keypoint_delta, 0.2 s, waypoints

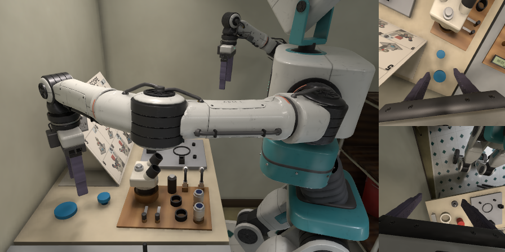R 172 316 1119, 0 100 0, -32 0 -95, 128. L -283 436 548, 1 100 0, 57 -1 -82, 76. Base. Camera 535, 1 43 90, 100 -3 0

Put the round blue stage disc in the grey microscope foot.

R500500500 L472526492499501503495499500 B500500500
